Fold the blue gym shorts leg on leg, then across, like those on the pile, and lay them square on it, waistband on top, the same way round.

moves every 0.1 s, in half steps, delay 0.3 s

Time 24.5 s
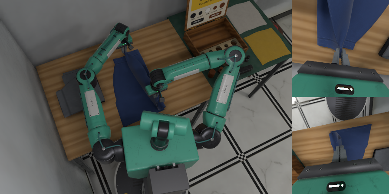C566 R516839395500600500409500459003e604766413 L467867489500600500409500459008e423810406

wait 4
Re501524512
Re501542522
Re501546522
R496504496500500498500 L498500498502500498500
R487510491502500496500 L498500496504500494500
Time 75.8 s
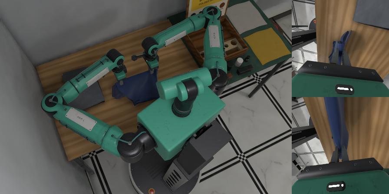C566 R511836433506599486460515590009e589778483 L466836414506599486459515590012e398780356

R488454499498504498500 L484456505498506500500
R478458497496508498500 L474458508498508500500
R474462494496510498500 L467462510498510498500
R467470492494512496500 L461470510498512498500
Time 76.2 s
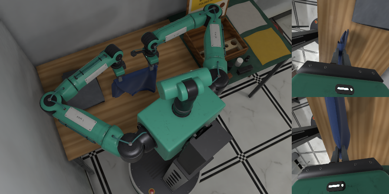C566 R510827433506599485461516590009e589774483 L465827416506599486460515590012e398776356

R463476490492512497500e464488500 L457476511498512500500e498484494
R459486490492514498500 L453486513498514500500e496488492
R457494489492516498500 L451494515496516500500
R453500487490518499500 L447500515496518500500
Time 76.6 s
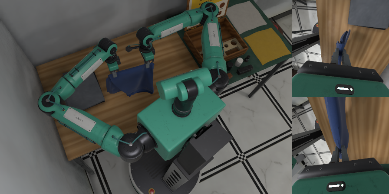C566 R503820433507598480468521593009e584770483 L457820418506598483468518593012e397773354

R449500487490520499500 L443500518496518500500
R445496485490520499500 L439498518496520500500e502474500
R441496482488520499500 L437496518496522500500e504466504
R439496480488522499500 L437494518496522502500e504480504
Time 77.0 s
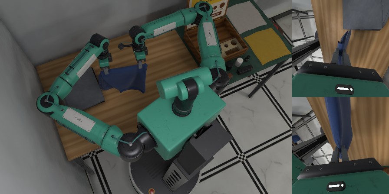C566 R493819431506596473480528594009e576770483 L446819422505598480480521596012e396771353

R437498482488524501500 L435498520496522502500e506480508
R433500480486524501500 L431500522496524500500e509474509
R429498478486524501500 L431496522496524500500e509484511
R424498477486526503500 L431496520496526502500e511492519
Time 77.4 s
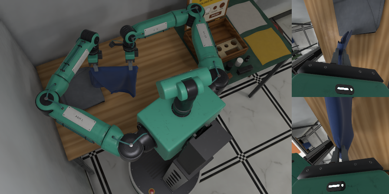C566 R480819427502593464496536593009e566772482 L432819427501597475496525597012e397766353

R422498477484528503500 L431500518494526502500
R422496477484528505500 L431498518494526502500
R422496475486528505500 L433498518496526504500
R420496473486528505500 L433498516496528504500
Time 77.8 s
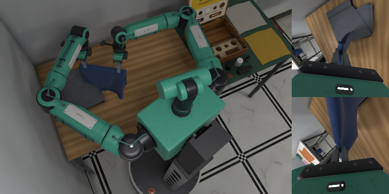C566 R463819423494589455513546588009e555775480 L416819432496596472514529595011e398762355

R416498471484528507500 L433498514494528504495
R416498471485526509500 L437498514494528504495
R418498473487526509500 L439498514496528504500
R418496473487528509500 L439496512496526504500e515496521
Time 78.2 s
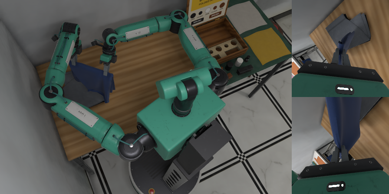C566 R445819418481583448529556578008e545778476 L401819436489594469533533589009e400763359

R418496471487528509500 L442496510496526504500e515496521
R420496471487528509500 L446496507496526506500e513498521
R422496473489526511500 L446496505496526506500
R424496473491526511500 L450496503496526506500
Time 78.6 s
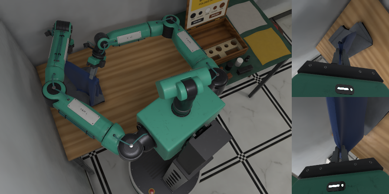C566 R426819412466576445540565564008e535782471 L386819439481593468549537579008e403762362

R424498471491526511500 L454498503496524506500
R428498470491524513500 L456498501498524506500
R432496472491522513500 L460496496498524504500
R436496470491522511500 L463496492498522504500
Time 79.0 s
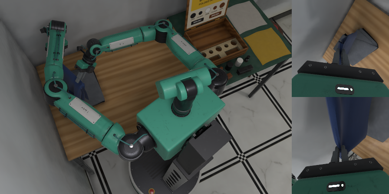C566 R409819406451569447547572550008e525784465 L375819440472591469562542566007e404762364

R442496468493520510500 L467496492498520506500
R446496469495520510500 L471496490498518506500
R450494471495518510500e464492466 L475496490498518504500
R454494473495516510500 L477496489498516504500
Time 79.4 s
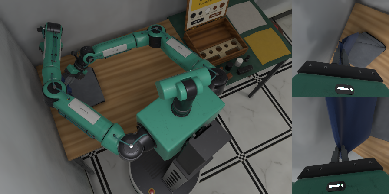C566 R393819400438561452549579537008e517786458 L365819439464589473571545554007e403762362

R460496476497516510500 L479496489498514504500
R465496478497514508500 L483496491498514504500
R469494480497512508500 L484496493500512504500
R473496482498510506500 L488498493500510502500
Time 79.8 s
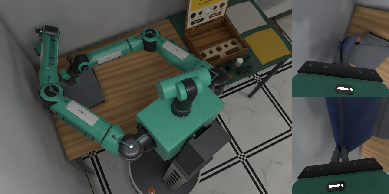C566 R381819395428555458548583527008e509784451 L359819437458588476576548544007e400761358

R479496483498508506500 L492496495500510502500
R489496491 L496496496500506502500
hold
R506494498
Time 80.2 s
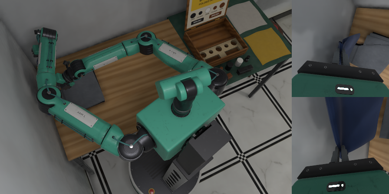C566 R374819391422551464547586522008e504782445 L355819435455587479579550537007e398761355

hold
hold
hold
hold
